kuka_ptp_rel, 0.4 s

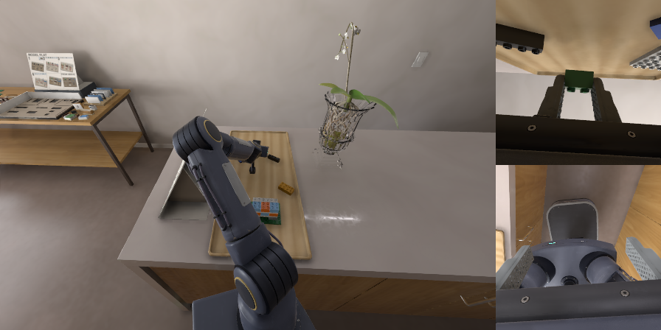R joints -41 18 1 60 -17 115 36, 368 -77 445, 0 0 -100, 0 -100 0, 110. L joints -62 -37 -125 97 23 -15 119, 224 789 71, 39 72 -57, -88 48 0, 30. Torso joints 581. Base. Head 76 44. Camera -9 82 679, 17 70 -70, 97 -24 0

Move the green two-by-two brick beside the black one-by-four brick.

R: PTP_REL {A1 0.00, A2 -0.01, A3 0.00, A4 0.08, A5 0.00, A6 -0.06, A7 0.01}
L: PTP_REL {A1 2.58, A2 0.02, A3 1.08, A4 3.86, A5 -6.68, A6 -2.15, A7 5.92}
L: GRIP(1.0)
